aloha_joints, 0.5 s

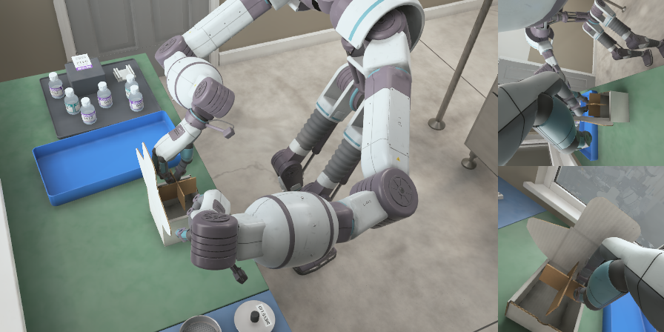R joints 80 10 -66 108 18 -105 71, 671 162 164, 8 1 -100, 100 -2 8, 0, tips 22 48 152, 30 66 154, 7 66 153. L joints 85 54 -37 69 122 -110 -132, 736 418 301, 34 -55 -76, 80 60 -7, 20, tips 22 -30 153, 23 -86 155, 9 -54 93. Torso joints 467. Base. Camera 1002 1073 1234, -36 -58 -73, -87 48 5
[1.481, 0.941, -0.645, 1.210, 2.131, -1.919, -2.296, 0.17, 0.022, -0.030, 0.153, 0.023, -0.086, 0.155, 0.009, -0.054, 0.093, 1.397, 0.176, -1.151, 1.886, 0.306, -1.825, 1.235, 0.00, 0.022, 0.048, 0.152, 0.030, 0.066, 0.154, 0.007, 0.066, 0.153, 0.467, 0.000, 0.000, 0.000]

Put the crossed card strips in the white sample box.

[1.484, 0.941, -0.644, 1.211, 2.131, -1.920, -2.293, 0.17, 0.022, -0.030, 0.154, 0.023, -0.086, 0.155, 0.008, -0.054, 0.094, 1.345, 0.196, -1.191, 1.856, 0.256, -1.748, 1.254, 0.00, 0.024, 0.058, 0.149, 0.030, 0.059, 0.151, 0.007, 0.062, 0.152, 0.466, 0.000, 0.000, 0.000]
